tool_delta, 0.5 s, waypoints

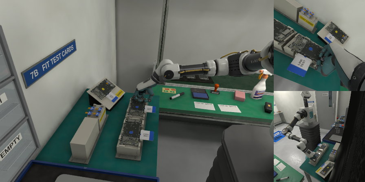R 52 547 800, -2 99 -14, -99 0 13, 4, tips 17 33 106, 18 61 108, 7 44 73, -10 41 64, -22 40 58. Base. Camera 594, 2 51 86, 100 -4 0

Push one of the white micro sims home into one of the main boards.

R495500501500500500499t500499500i500500500m500500500r500500502l501499502 B500500500
